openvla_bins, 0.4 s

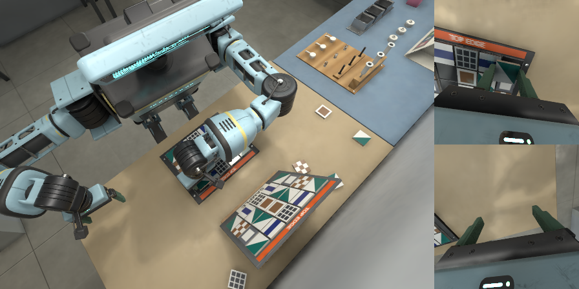R -352 204 689, 7 43 90, -83 52 -19, 105. L -54 125 747, 7 43 90, -75 62 -24, 47. Base. Camera 774, -7 -43 -90

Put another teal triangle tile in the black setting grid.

128 128 128 128 128 128 243 122 133 129 129 129 129 91 128 128 128
